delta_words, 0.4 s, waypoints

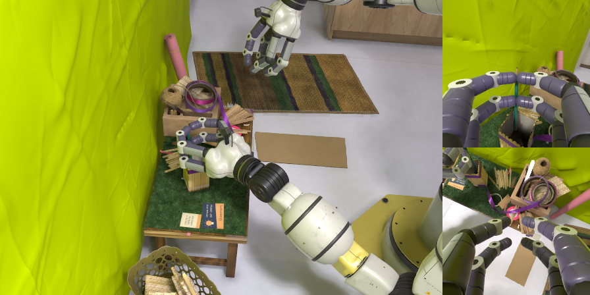R 163 965 1405, -38 91 -14, -36 0 93, 23, tips 29 -24 234, 29 25 235, -29 24 234, -29 -24 234. L -72 1036 1120, -71 12 70, 70 1 71, 0, tips 29 12 210, 29 -11 210, -29 -12 210, -29 12 210. Camera 1244, 2 70 72, 100 -3 0

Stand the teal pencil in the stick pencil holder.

R right 0t500501500i500500499m500500500r500501500 L left 7 down 43 away 3 tipaway 0t500498499i500504497m500505497r500495497
